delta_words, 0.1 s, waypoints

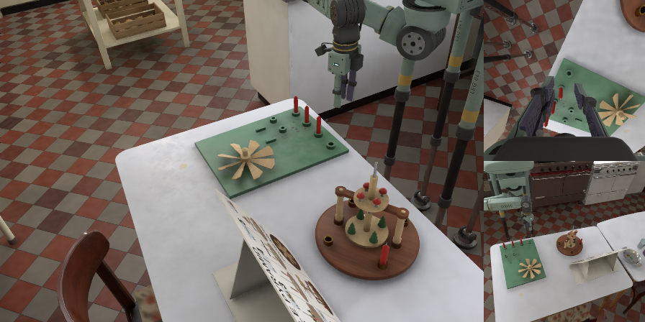R 221 659 1036, 0 100 0, -65 0 -76, 36. Base. Camera 846, -6 64 77, 100 9 0

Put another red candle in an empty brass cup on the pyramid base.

R left 43 down 37 away 51 tipaway 1 B500500500
